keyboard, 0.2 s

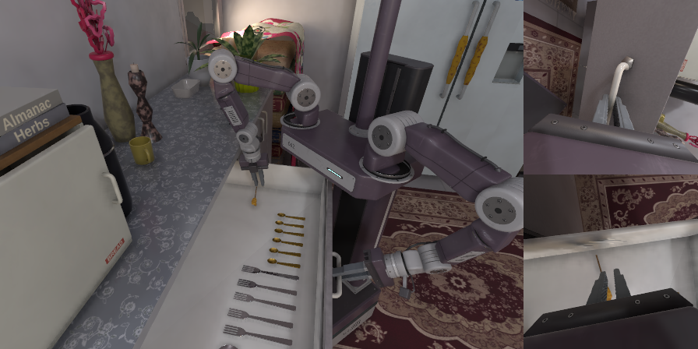R -5 742 1014, 18 97 16, 98 -16 -12, 16. L 232 743 549, -84 50 18, -49 -86 10, 13. Camera 819, 0 57 82, 100 -1 0

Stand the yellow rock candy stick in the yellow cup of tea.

R> a10 f17 w12 i2 q2 j3 L> x13
